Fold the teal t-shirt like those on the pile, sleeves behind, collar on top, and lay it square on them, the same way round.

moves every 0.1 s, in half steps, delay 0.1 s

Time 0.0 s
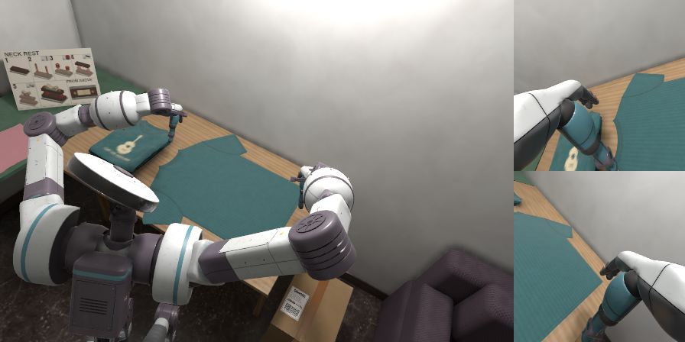C545 R588744471501600501509499600119t521486652i530630654m506630655e560642346 L447745545500600499491499400119t522514652i530370654m506370654e336724495

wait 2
R500502500 L500502500
Re504492504 Le498496498
Re505486506 Le498492496
Re507482507 Le498490496
Re507482509 L500504500e498490496
R500502500e509478511 Le495486494
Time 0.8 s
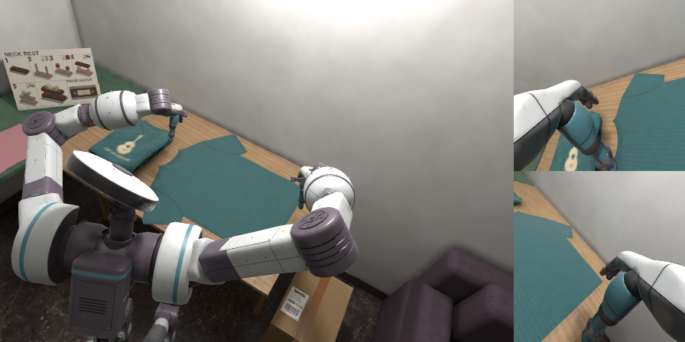C545 R588744471501600501509499600119t521486652i530630654m506630655e562639348 L447745545500600499491499400119t522514652i530370654m506370654e335721495

Re509476511 Le495486494
Re509474513 Le495484492
Re512472515 Le495482492
Re512468517 Le495480492
R500502500e512468519 Le495480492
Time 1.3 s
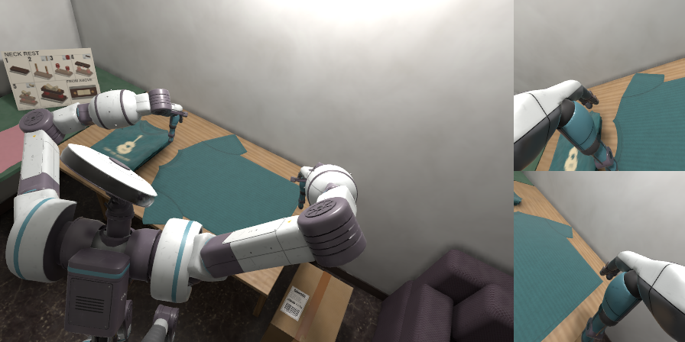C545 R588744471501600501509499600119t521486652i530630654m506630655e564631351 L447745545500600500491500400119t522514652i530370654m506370654e334717493

Re512468519 Le495480492
Re512468519 Le495478492
Re512468521 L500504500e497478492
Re512468521 Le497478492
Re512468521 Le497478492
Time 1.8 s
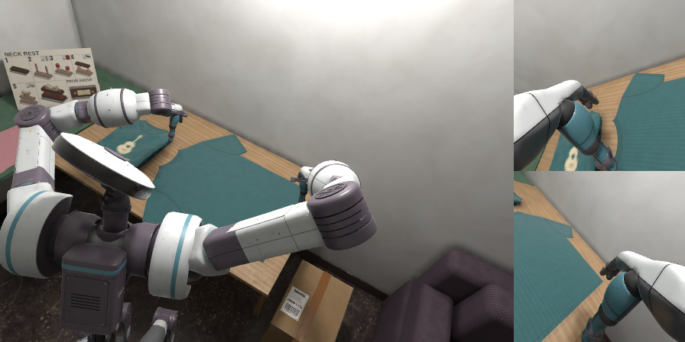C545 R588744471500600501509499600119t521486652i530630654m506630655e568623356 L447746545500600499491499400119t522514652i530370654m506370654e333711491

Re512468523 L500500500e497478492
R500500498e512468523 Le497476492
Re513468525 Le497476492
Re513468527 Le499474490
Re513468529 Le499472490
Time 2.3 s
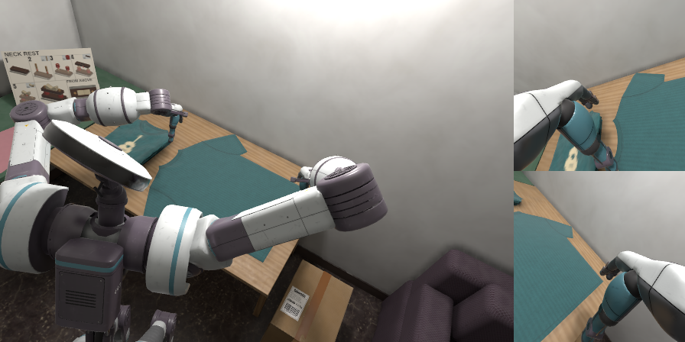C545 R588744471500600501509499600119t521486652i530630654m506630655e571615362 L447745545500600499491499400119t522514652i530370654m506370654e333704489

Re513468529 Le499470490
Re513470529 L500500500e499470490
Re513472525 Le501472490
Re510478521 Le501476490
R500498498e508482517 L500500500e501480492
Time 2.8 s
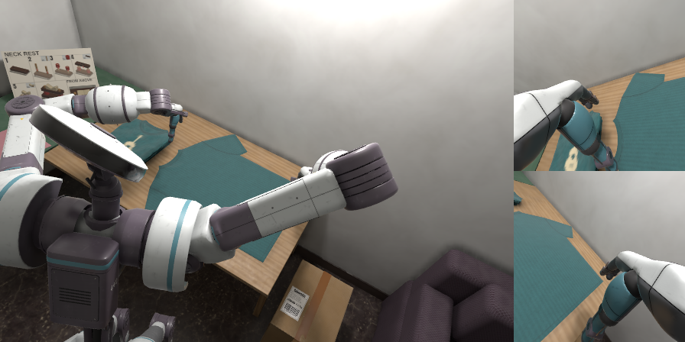C545 R588745471500600501509499600119t521486652i530630654m506630655e575608369 L447745545500600499491499400119t522514652i530370654m506370654e333697486

Re505484512 Le501484494
L500496500
R500498500e503492508 L500496500e500490496
Le502490498
hold
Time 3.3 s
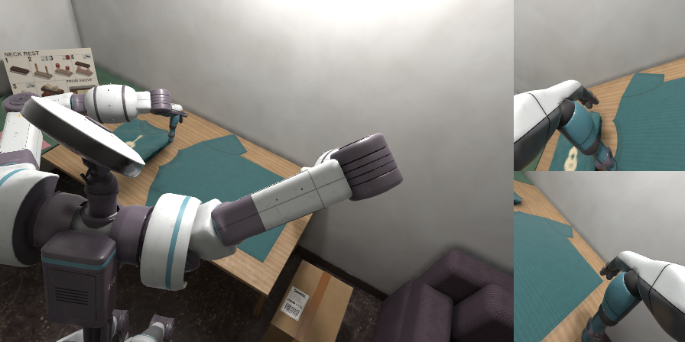C545 R588744471500600500509500600119t521486652i530630654m506630655e576605371 L447745545500600499491499400119t522514652i530370654m506370654e333693485

hold
hold
L500496500
hold
B500500499
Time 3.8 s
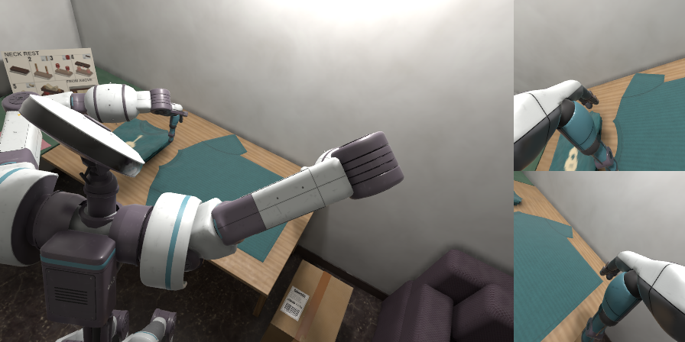C545 R588744471500600501509499600119t521486652i530630654m506630655e576605371 L447745545500600499491499400119t522514652i530370654m506370654e333693485

B499499491
B497498477
B496496461
B494495447
B493494437
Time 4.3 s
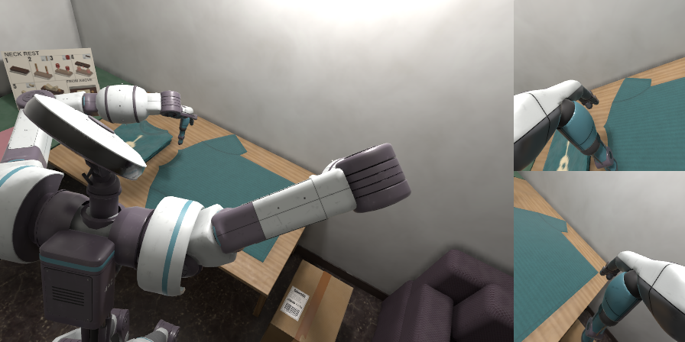C545 R600744453501600500519500598119t521486652i530630654m506630655e578605355 L468745541500600499480499402119t522514652i530370654m506370654e348693492

B492494431
B492494430
B492494433
B493495440
B494496451
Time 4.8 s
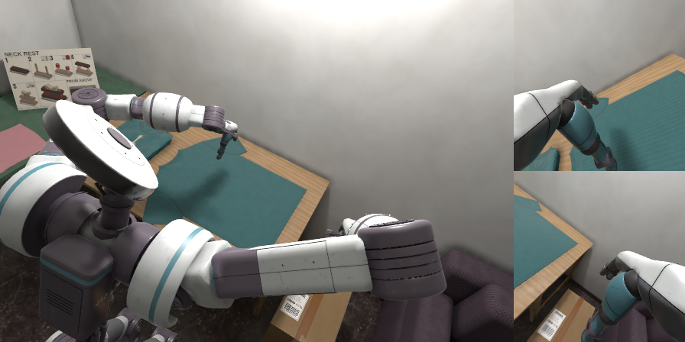C545 R622744403500600501543499590119t521486652i530630654m506630655e576605313 L515745521499600500457499410119t522514652i530370654m506370654e387693504

B496497465
B498498482
hold
hold
hold
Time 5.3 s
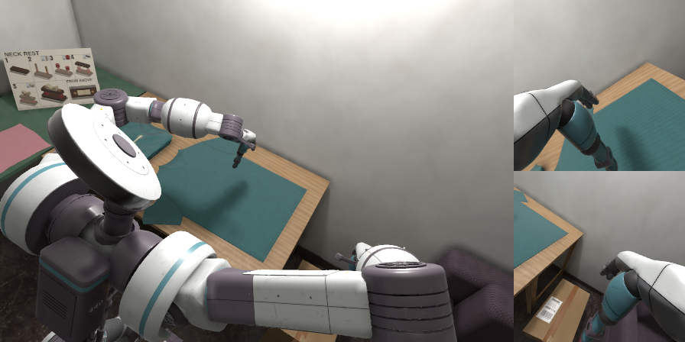C545 R625744389501600501549499587119t521486652i530630654m506630655e574605302 L526745514500600500451499413119t522514652i530370654m506370654e398693505

hold
hold
hold
hold
hold
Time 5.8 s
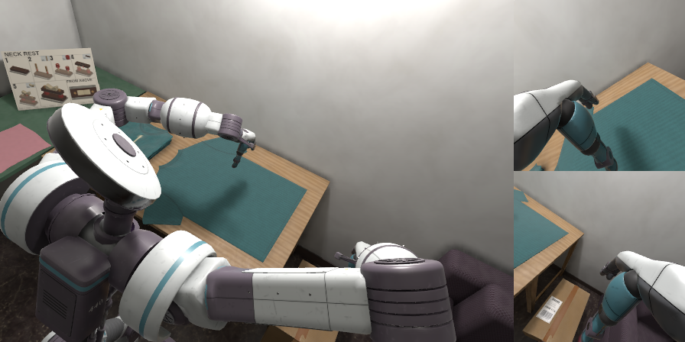C545 R625744389501600500549499587119t521486652i530630654m506630655e574605303 L527745514500600500451500413119t522514652i530370654m506370654e398693505

hold
hold
R500502500502500500500
R500502500504502500500
R500504502506502499500
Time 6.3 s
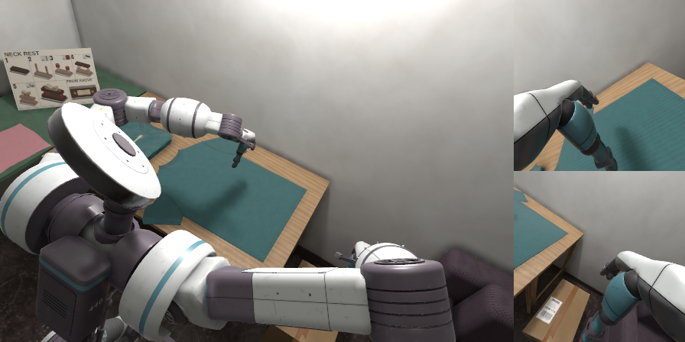C545 R625744389501600502549498587119t521486652i530630654m506630655e574606302 L526745514500600500451499413119t522514652i530370654m506370654e398693505

R498506504510502499500
R499508506512502499500
R499510506514504499500
R499512508516506496500e514540458
R497516510518508496500
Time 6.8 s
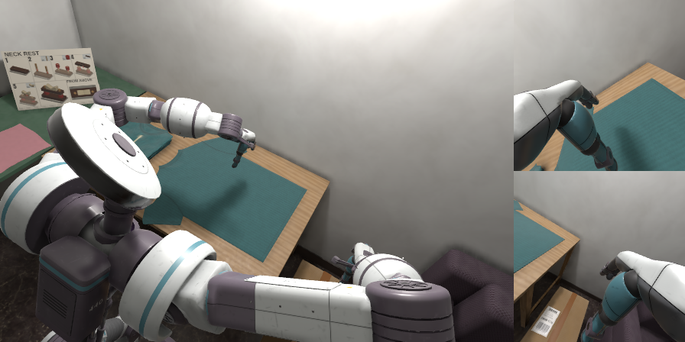C545 R625747392503599513552488585119t521486652i530630654m506630655e577613293 L526745514500600500451499413119t522514652i530370654m506370654e398693505

R495518513518508496500
R495520515518508496500e517562452
R494522517518510496500e519572448
R490526519518510498500e521578452
R486528521516512496500e522580458
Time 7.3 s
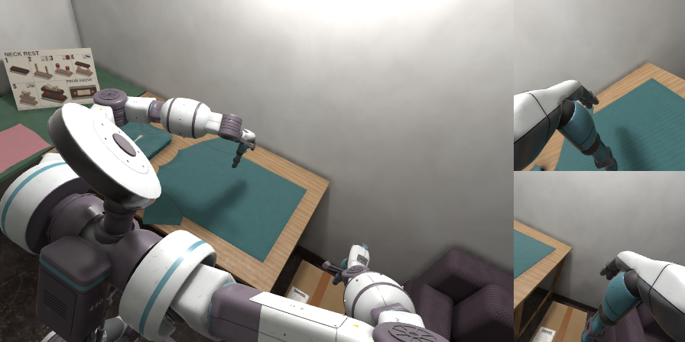C545 R624752396507596528558473577119t521486652i530630654m506630655e581629281 L526745514500600500451500413119t522514652i530370654m506370654e398693505

R482534524514512497500e523588464
R477538528510512499500e523594470
R473538533508512499500e524596480
R465540536506512499500e523598484
R457544536502510502500e524598496
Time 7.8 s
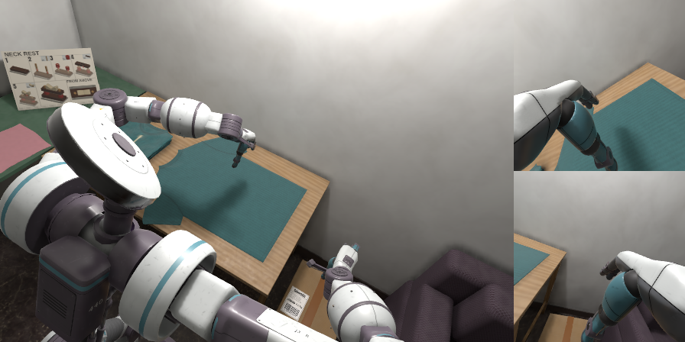C545 R618761404512593536566465567119t521486652i530630654m506630655e587654274 L526745514500600500451500413119t522514652i530370654m506370654e398693505

R450544541498508502500e524596504
R444540544496506502500e523594514
R434544545492502505500e522596520
R430538545490500505500e521590528
R424536546488496505500
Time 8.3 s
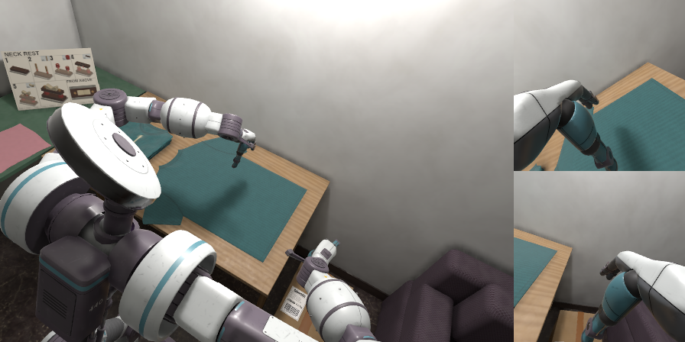C545 R602773415510595531570471565119t521486652i530630654m506630655e594679278 L526745514500600500451499413119t522514652i530370654m506370654e398693505

R420532542486494505500
R418526540484492506500e517574547
R415522539484488504500e515566555
R411518539482486504500e518560559
R413518533482484504500
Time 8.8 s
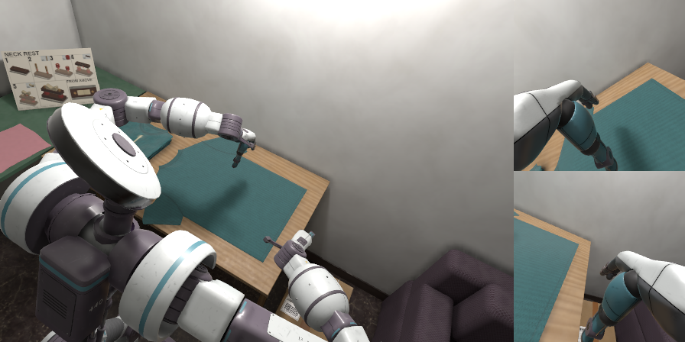C545 R578780426503599517564485575119t521486652i530630654m506630654e598698291 L526745514500600500451499413119t522514652i530370654m506370654e398693505

R424510528484484504500
R430506521486484501500
R437502516486484501500e507530548
R443502514488486501500e507522546
R453500513490488501500e506518540
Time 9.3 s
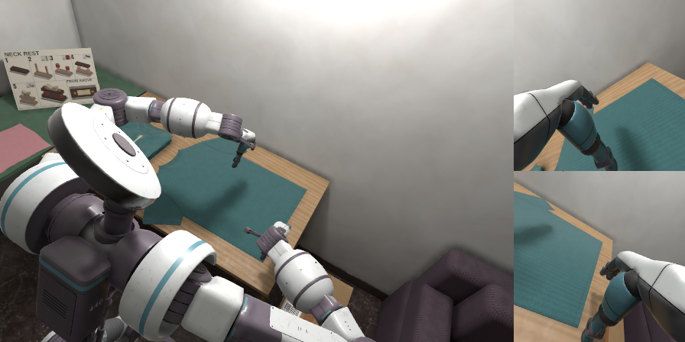C545 R562782431501600506554495584119t521486652i530630654m506630654e600708304 L526745514500600500451500413119t522514652i530370654m506370654e398693505

R461502508490488501500
R470500505492490501500
R478498502496494500500
R486500501
hold
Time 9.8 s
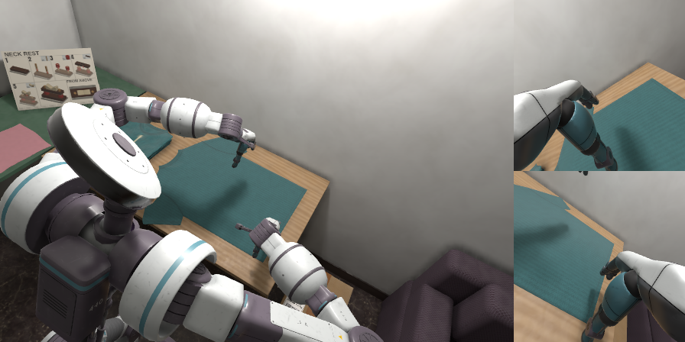C545 R555782432500600500548500588119t521486652i530630654m506630654e601712309 L526745514500600500451500413119t522514652i530370654m506370654e398693505

R500500500
hold
hold
R500502500t500501500i500499500m500498500 L479512494t500499500i500501500m500502500
R500504500t500504501i500498501 L457524488t500496501i500502501
R498506500t500501500i500497501m500499500 L442532484t500485504i500510503m500507501
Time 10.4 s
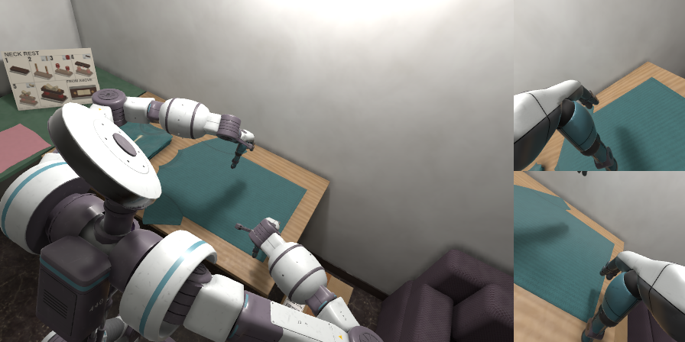C545 R555782432500600500548500588119t521488652i530628654m506629654e601712309 L522748513500600500451500413119t522512652i530372654m506371654e393695505

R498504500t500502501i500496501m500496500 L438532482t500496501i500505501m500502500
R500506500t500505501i500497501m500499500 L434538480t500499500i500503500m500504500e437512494
R502508500t500510502i500496501m500498500 L432540479t499500500i500498499m500499500
R500508500t500504500i500498500m500497500 L429540477t500502500i500492498m500501500
R500508500t500502499i500498499m500495500 L425542477t500499500i500495498m500503500
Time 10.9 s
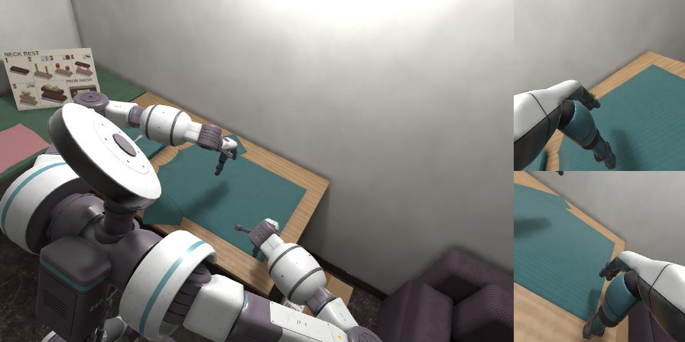C545 R555784432500600500548500588107t522496654i530622656m506626654e601713309 L505757507500600500451500413108t521506654i530380656m506375655e376699503

R500508500t500501499i500498499m500495500 L423544475t500496499i500501498
R500508500t500503500i500497500m500495500 L423544473500498500500t500492500i500506499m500505500e428512479
R500510500t500504500i500495500m500495500 L423544471t500494499i500505499m500507500e429508477
R500510500498498500500t500505500m500495500 L425544471t500494499i500506499
R500512500t500506500i500496500m500495500 L425546469t500498500i500503500m500505500
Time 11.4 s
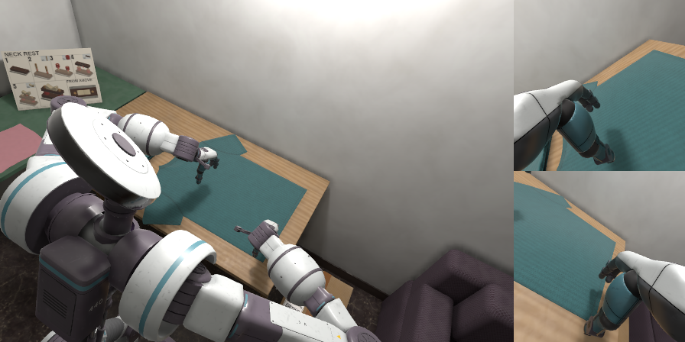C545 R554787432500600500548500588096t522501653i530616655m506617654e600714310 L484769500500600500452500412092t522497654i530385655m506384655e356703497

R500510502t500505500i500496500m500495500 L427542471t500497500i500503500m500506500
R500510500t500505500i500496500m500495500 L429542471t500497500i500504500
R500510498t500505500i500495500m500495500 L431540469t500496500i500505500m500505500e439502470
R500510498t500505500i500496500m500495500 L435538468t500494500i500507500m500505500e445500469
R500512500t500505500i500495500m500495500 L439536470t500496500m500506500e447504467
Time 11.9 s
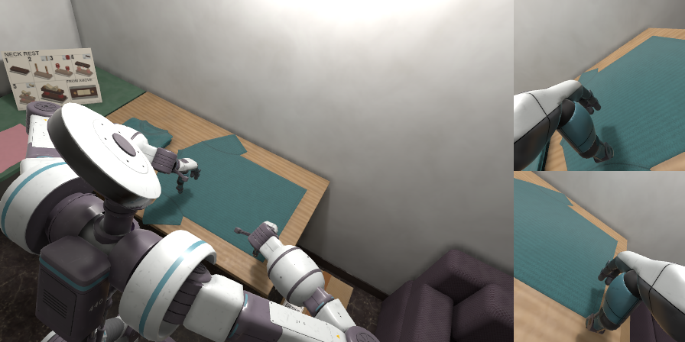C545 R554789432500600499547501588080t522509653i530610655m506609654e600715310 L465780492500600500452500412079t521492654i529393655m506392655e339706489

R500510502t500505500i500496500m500495500 L443534469t500494500i500504500m500505500e451502469
R500512500t500504500i500495500m500495500 L445534469t500493500i500504500m500505500
R500510500t500504500i500496500m500495500 L451530471t500491500i500504500m500505500
R500510500t500504500i500495500m500495500 L455528470t500492500i500505500m500505500
R500510500t500504500i500495500m500495500 L457526470t500498500i500505500m500505500
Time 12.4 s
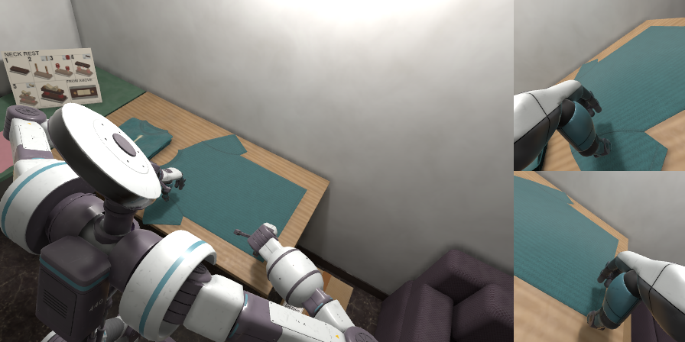C545 R554792432500600500547501588066t522515653i529603655m506601654e600716310 L451788484500600500452500412060t522481654i529400655m506400655e326706481

R500510500t499504500i500494500m500495500 L461524472t500498500i500505500m500505500
R500508500t499504500i500495500m500495500 L467520473t500497500i500505500m500506500
R500508500i500495500m500495500 L471518475i500505500m500506500
R500508500t500504500i500495500m500495500 L474518476t500496500i500506500m500506500e484496485
R500508500t500504500i500495500m500495500 L476516478t500496500i500506500m500505500
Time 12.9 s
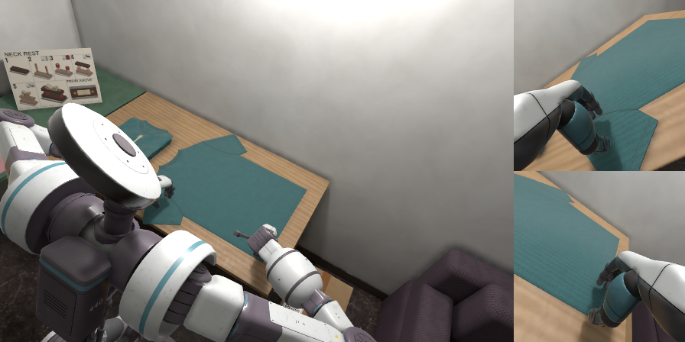C545 R555794432500600499547501588053t521521653i529594655m506593654e600717310 L442793477500600500452500413048t522477654i529408655m506409655e319706475

R500508500t500504500i500494500m500495500 L480512480t500495500
R500508500t500504500i500494500m500495500 L484510479t500496499i500503499m500502499
R500506500t500504500 L488510481t500489498i500508499m500505499
R500504500t500504500 L488508485t500498500i501501500m500501500
Rt500504500 L493504491t500496500i500502500m500501500
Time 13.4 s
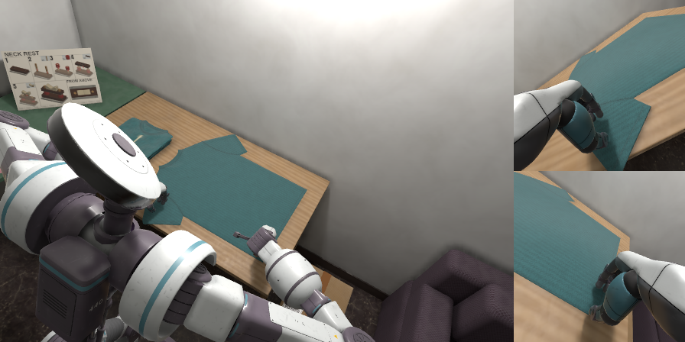C545 R554796432500600500547501588039t521527653i529587655m506587654e599718310 L438796472500600500452500413031t522468653i530417654m506415654e316706472

Ri500497500m500498500 Lt500503500i500497500m500499500
Rt500501500i501500500m499500500 Lt500502500
Rt500501500
Ri500501500m500501500
R500504500 L500504500
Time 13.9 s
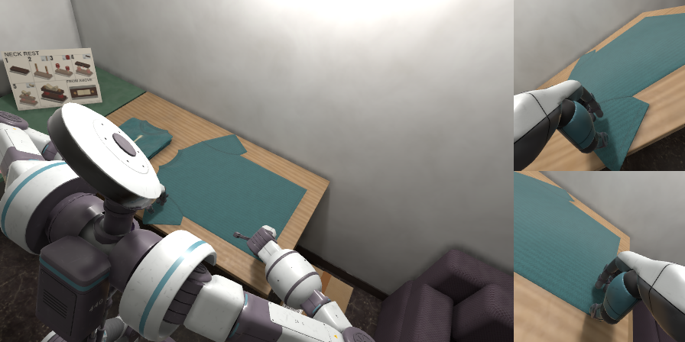C545 R555796432500600500547501588037t521529653i530586655m506586654e599718310 L437796472500600500452500412036t521470653i530414654m506414654e316706472

R502508500e502496504 L500508500502498500500
R502510498 L500510500
R504508500 L500510502
R502510500 L500508502
R502510500 L500508500
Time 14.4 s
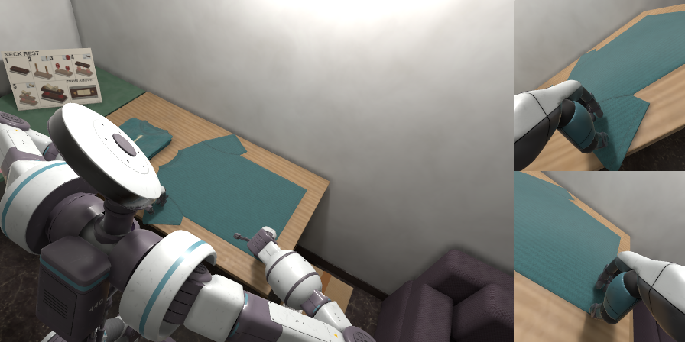C545 R555798432500600500548501588036t522529653i530586655m506586654e600718311 L437799472500600500452500412036t521470653i530414654m506414654e316708472

R502510500 L500508500
R502508500500500498500 L500510500
R502508500 L500510500
R502508498 L500510500
R502510498 L500510500
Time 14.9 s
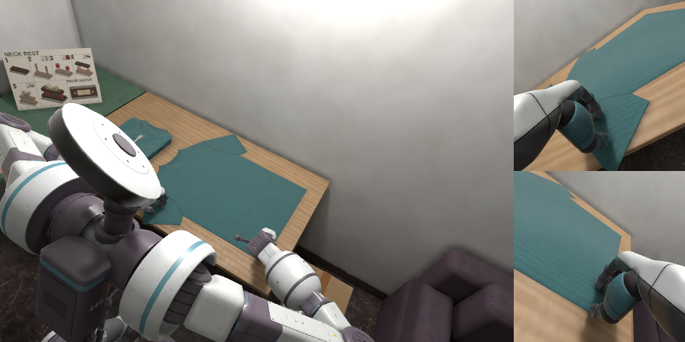C545 R556801431500600499547500588036t522529653i530586655m506586654e599719311 L437801472500600500452500412036t521470653i530414654m506414654e317709473

R502510500502502500500 L500508500
R502510500 L500508500
R500500500498500500500 L500498500
hold
Ri500501500
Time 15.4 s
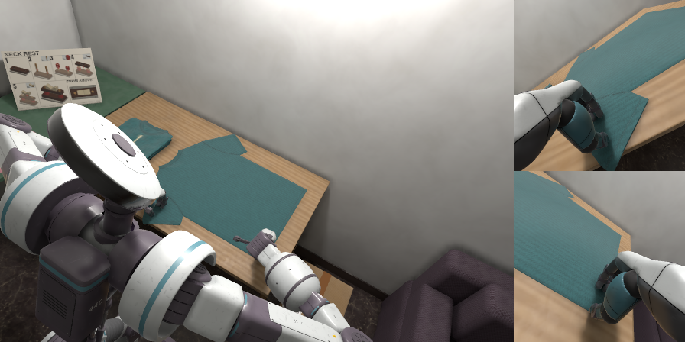C545 R556801432500600500548500588036t522530653i530586655m506586654e599719311 L437802472500600500452501412036t521470653i530414654m506414654e317709472

R500500500500500500500
hold
hold
R502502500
R502504500 L500504500
R500506500 L500506500
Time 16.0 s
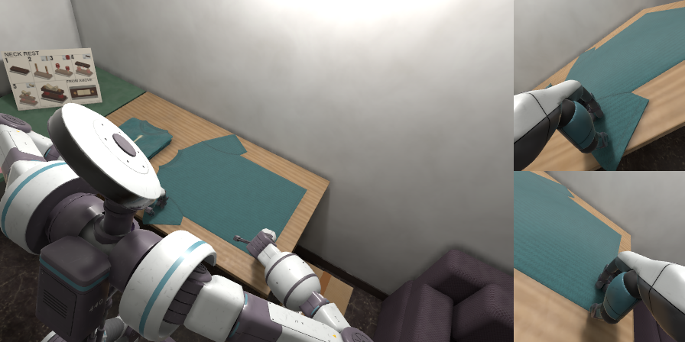C545 R556802432500600500548500588036t522530653i530586654m506586654e599719310 L437802472500600500452501412036t521470653i530414654m506414654e317710472

L500506500
L500506500
Ri501501500 L500506500
R500506498 L500506502
L500506502
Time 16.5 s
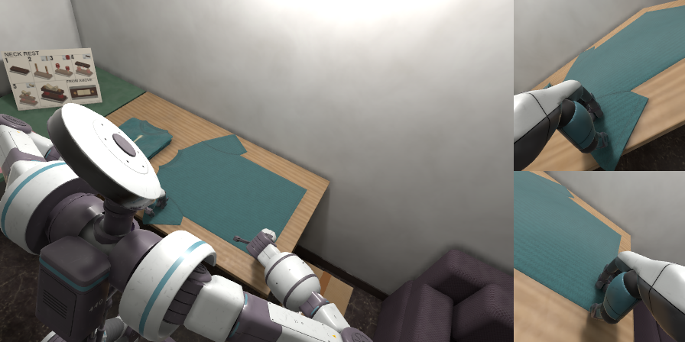C545 R556802432501600500548500588036t522530653i530586654m506586654e599719310 L437803472500600500452501412036t521470653i530414654m506414654e317710472

R500506500 L500506500
Ri500501501 L500506500500500502500
hold
R500508500m499500501
Lt500500501i500500501
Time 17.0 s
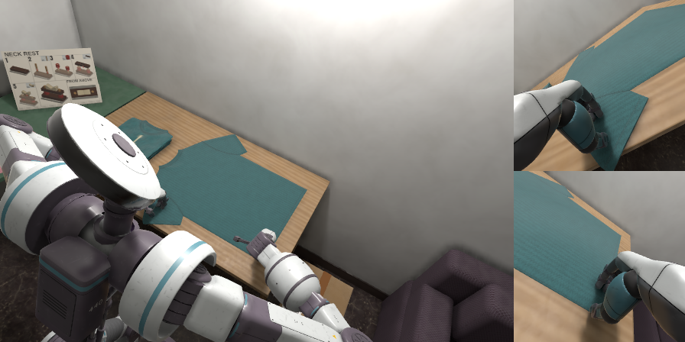C545 R556802432501600500548499588036t522530653i530585655m505586655e599719310 L437803472499600500452500412035t521470653i530414655m506414654e318710473

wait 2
Rm500501500 Lt500501500i501500500
hold
Rt500502500i500499500m500499500 Lt500498500i500502500m500502501
R502506502t500504499i500497499 L500506502t500496499i500503499m499500500
Rt501511498i500493499m500496499 L502506504t501490498i500507498m500502499
R502508504t501519495i500488497m501493498 L503506506t501482496i500512497m500505498
R502506504t502524493i500484496m501491497 L503504506t502476493i499515496m500507498
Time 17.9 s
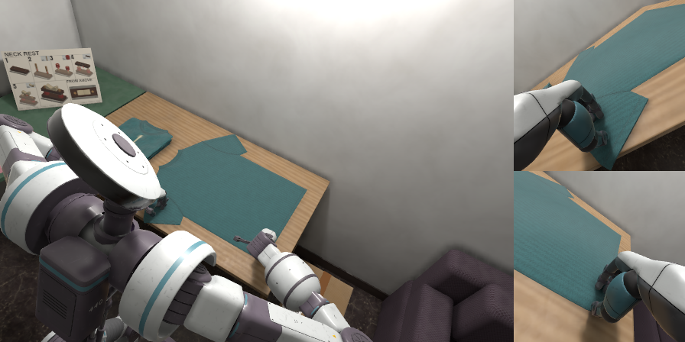C545 R556802432501600500548499588019t522541651i530579653m506581653e599719311 L438804472499600500452500412021t522460651i530422653m506417653e318711473

Rt502519494i499486496m500492498 L502502504t502480493i499513496m500507498
R500504502m500494499 L502502504t502487496i500509498m500506499
R502504504t501508498i500492498m500496500 L502504504t501491497i500508498m500504499
R502504504t501510497i500490497m500496499 L502504504t501490497i500509498m500504500
R503506506i500490497m500496500 L502506504t501489496i500510497m500504500
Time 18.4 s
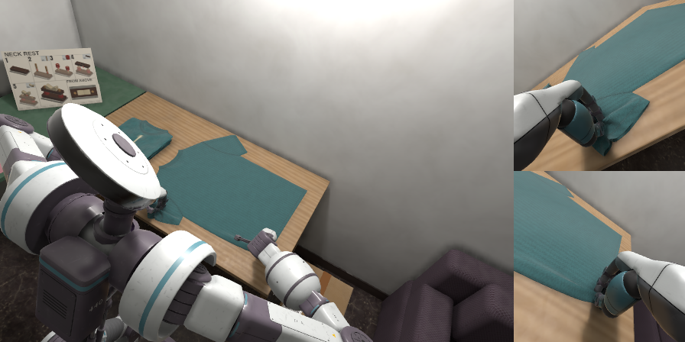C545 R557802433500600500548500588000t523553648i530571652m506572651e599720311 L438804473500600501452500412000t523447648i530429652m506426651e318711473

R503506506t501512496i500488497m500496500 L503506506t501487496i500511497m500504500
R503506506 L503506506i499512496m500503499
R503508506t501514495i499487496m500497499 L503508506t502485495i499513496m500503500
R503508506i499487495m500496499 L503508506i499514495
R503508506t502516494i499487495 L501506508t502484494m500502500
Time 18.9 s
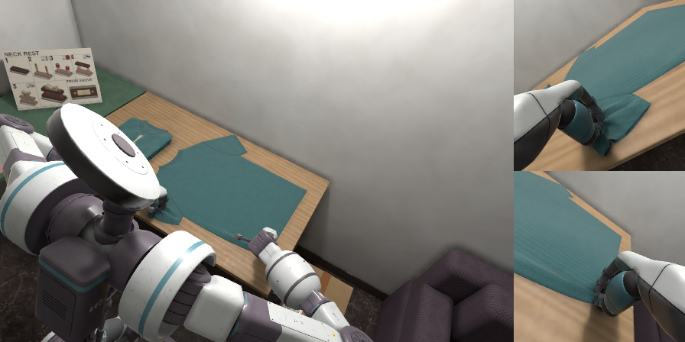C545 R557802434500600500548500588000t522553649i530569653m506568651e599720312 L439804474500600501452501412000t522447650i529430653m506431651e319711474

R503506506i500486495 L503508508t502483493i500515494m500503499
R503506506m500496499
Rt502517494 L500506504
Ri499485494
Rt502518493m501496498 Lt502483493i499516494
Rm501495498
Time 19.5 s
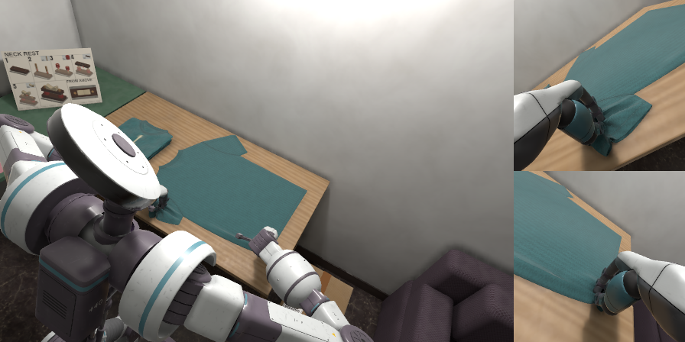C545 R558802435500600500548500588000t523553650i531568654m506566652e599720312 L439804475500600501452501412000t522447650i529430653m506433651e319711474

Rt502518492i498484494
L500506502
hold
Rt502519492m500495498
Ri500484493 Lt503482493
Rm500495498
R502504502 L500498502m500502500
R500494502496500502500t502520492 L500480504496500502500
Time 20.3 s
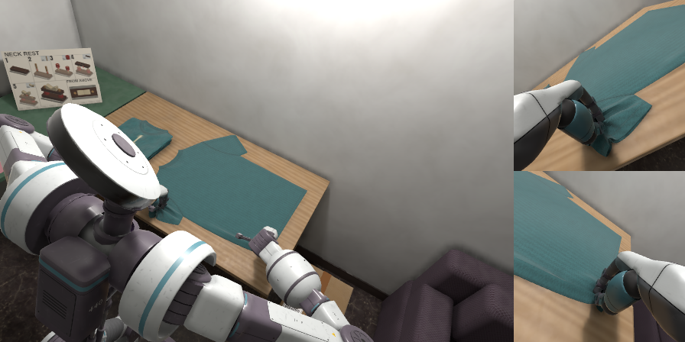C545 R558802435500600500548500588000t522553650i531567654m506566653e599720312 L439804475500600501452500412000t522447650i529430653m506433651e319711474

R502486504492500505500 L503462508492500505500i500517494
R503480506492500505500 L505450510490500505500t503481493m501503499
R503478508492500505500i498483493m500494497 L507450511492500505500t503481492
R505478508492500503500 L510452515492500505500t503480492i500518493
R505480510492500503500 L510454521492500505500m500504499
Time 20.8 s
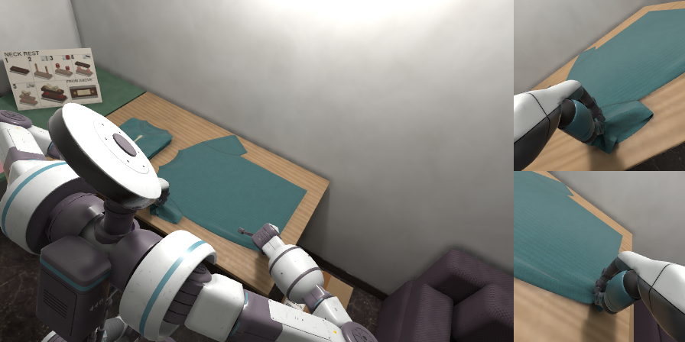C545 R558797436497600494548507588000t522554651i530568654m506566653e600718315 L440793477496600495452494412000t522447651i530430654m506433652e319705475

R505482512492500505500 L513458527492500503500e509476513
R507480513492500505500 L515460529492500503500t502480491m500504498e514478515
R507482513490500505500 L517460530490500505500t502479491i498519493e516480519
R508482515492500505500 L517462534490500505500
R510486515492500503500 L520466538492500505500
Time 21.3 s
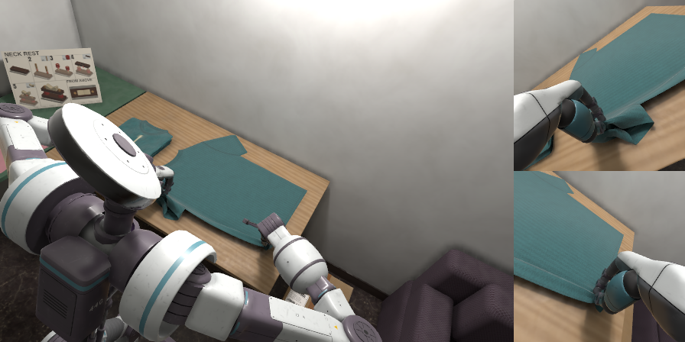C545 R560792439493599487547515587000t522554651i530568654m506566653e601717320 L444782484493599487453485413000t522447651i530431655m506434652e322700479

R510484517492500503500 L522468540492500505500m500504499
R510488519492500505500 L524472542492500503500i500519492
R512490519492500505500 L524476544492500503500t503478491
R510490519492500503500 L525480546494500505500m500504498
R510492521492500503500 L525482548494500505500e532490523
